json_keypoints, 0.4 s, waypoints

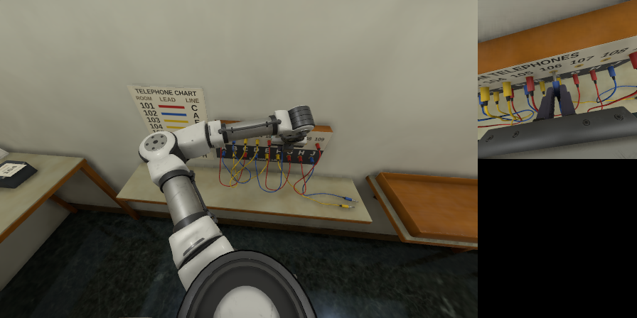R 750 -116 264, 51 0 -86, 0 -100 0, 12. Base. Camera 250 8 689, 70 7 -71, 10 -99 0
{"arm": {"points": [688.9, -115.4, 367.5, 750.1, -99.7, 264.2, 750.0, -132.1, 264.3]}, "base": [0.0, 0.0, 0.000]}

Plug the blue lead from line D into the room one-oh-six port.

{"arm": {"points": [695.9, -115.1, 367.3, 757.8, -105.9, 264.4, 757.7, -126.3, 264.5]}}
